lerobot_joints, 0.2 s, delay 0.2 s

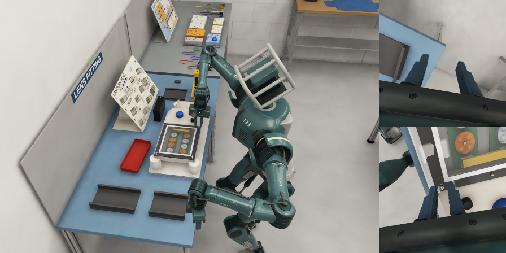R joints 122 58 -116 140 -83 79 4, 305 -205 125, 7 -2 -100, 96 -28 7, 19. L joints 125 78 -115 105 99 -97 23, 399 415 174, 1 -1 -100, 5 100 -1, 50. Torso joints 377. Base. Camera 497 1135 1364, -8 -73 -68, -99 13 -2
{"right_j1.pos": 121.7, "right_j2.pos": 58.5, "right_j3.pos": -116.3, "right_j4.pos": 140.3, "right_j5.pos": -82.7, "right_j6.pos": 78.9, "right_j7.pos": 4.3, "right_grip.pos": 17, "left_j1.pos": 125.3, "left_j2.pos": 78.4, "left_j3.pos": -115.2, "left_j4.pos": 105.1, "left_j5.pos": 99.3, "left_j6.pos": -96.6, "left_j7.pos": 22.9, "left_grip.pos": 45, "t1.pos": 376.7, "forward.pos": 0.0, "left.pos": 0.0, "turn_left.pos": 0.0}

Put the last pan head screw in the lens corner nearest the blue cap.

{"right_j1.pos": 126.7, "right_j2.pos": 67.7, "right_j3.pos": -117.1, "right_j4.pos": 131.2, "right_j5.pos": -78.8, "right_j6.pos": 86.3, "right_j7.pos": -13.8, "right_grip.pos": 22, "left_j1.pos": 125.2, "left_j2.pos": 78.4, "left_j3.pos": -115.3, "left_j4.pos": 105.0, "left_j5.pos": 99.3, "left_j6.pos": -96.5, "left_j7.pos": 22.8, "left_grip.pos": 45, "t1.pos": 376.9, "forward.pos": 0.0, "left.pos": 0.0, "turn_left.pos": 0.0}
